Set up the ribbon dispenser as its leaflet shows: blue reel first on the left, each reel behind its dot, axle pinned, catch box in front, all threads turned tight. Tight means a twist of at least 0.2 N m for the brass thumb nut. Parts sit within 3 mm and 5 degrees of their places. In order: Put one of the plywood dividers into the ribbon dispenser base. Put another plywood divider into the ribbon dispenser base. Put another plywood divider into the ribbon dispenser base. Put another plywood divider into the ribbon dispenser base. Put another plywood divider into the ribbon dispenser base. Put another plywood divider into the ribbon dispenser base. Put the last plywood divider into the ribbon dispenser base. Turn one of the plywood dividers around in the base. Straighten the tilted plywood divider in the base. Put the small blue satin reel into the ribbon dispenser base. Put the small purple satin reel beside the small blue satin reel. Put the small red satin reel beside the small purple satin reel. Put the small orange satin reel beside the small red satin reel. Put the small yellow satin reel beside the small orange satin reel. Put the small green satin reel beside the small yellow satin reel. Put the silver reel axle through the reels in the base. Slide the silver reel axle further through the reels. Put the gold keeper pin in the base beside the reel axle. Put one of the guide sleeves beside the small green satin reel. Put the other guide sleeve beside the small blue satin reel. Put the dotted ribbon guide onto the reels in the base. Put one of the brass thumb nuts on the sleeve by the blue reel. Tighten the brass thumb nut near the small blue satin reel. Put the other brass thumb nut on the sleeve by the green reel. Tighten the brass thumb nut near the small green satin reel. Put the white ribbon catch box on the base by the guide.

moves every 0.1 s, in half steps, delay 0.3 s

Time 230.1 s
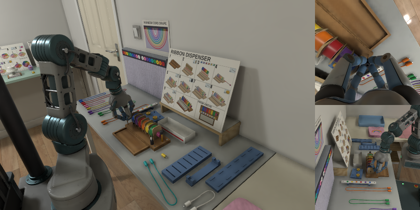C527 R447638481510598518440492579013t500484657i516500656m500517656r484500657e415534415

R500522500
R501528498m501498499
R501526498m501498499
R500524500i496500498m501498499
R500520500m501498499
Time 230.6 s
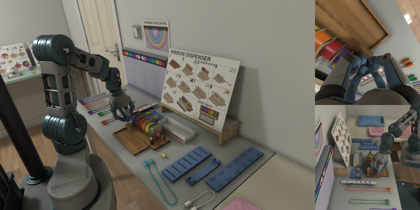C527 R447641481510598518440492579013t500484657i516500656m500517656r484500657e416534417

R500512500m501498499
Rm501498499
Rm501498499
Rm501498499
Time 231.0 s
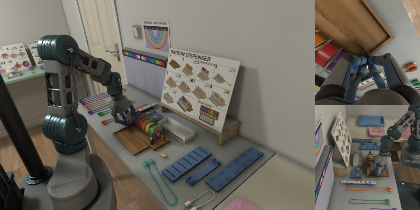C527 R447646481510598518440492579013t500484657i516500656m500517656r484500657e417535420

Rm501498499
Rt500501499i498500499m501499499r501500499
Rt500501500i501500500m500500501r500500501
Rt500498500i502500500m500502500r498500500
Rt500497500i502500500m500502500r498500500
hold
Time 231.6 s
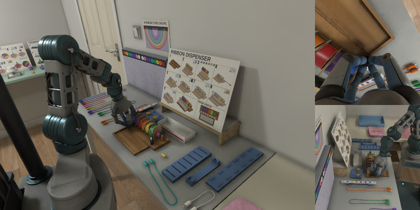C527 R447646481510598518440491579014t500484657i516500656m500517656r483500657e417535420

Rt500498500r498500500
R500486500i502500501
R500458500t500499501m500501501
R499430502t500488501i513500501m500512501r488500500e474490463
